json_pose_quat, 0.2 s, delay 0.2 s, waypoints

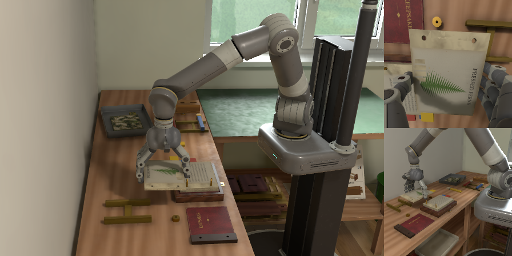R 580 85 108, 1 1 -100, 98 -18 1, 131, tips 0 -80 176, 30 74 178, 0 74 178, -30 73 178. Base. Camera 918 1412 913, -28 -86 -42, -95 30 3
{"arm": {"position": [0.580, 0.085, 0.108], "rotation": [0.000, -0.769, -0.639, -0.006], "gripper": 0.131, "thumb": [0.000, -0.080, 0.176], "index": [0.030, 0.074, 0.178], "middle": [0.000, 0.074, 0.178], "ring": [-0.030, 0.073, 0.178]}, "base": [0.000, 0.000, 0.000]}

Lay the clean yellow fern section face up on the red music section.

{"arm": {"position": [0.491, 0.048, 0.109], "rotation": [-0.003, -0.769, -0.639, -0.003], "gripper": 0.116, "thumb": [0.000, -0.075, 0.177], "index": [0.030, 0.071, 0.179], "middle": [0.000, 0.072, 0.179], "ring": [-0.030, 0.069, 0.178]}}
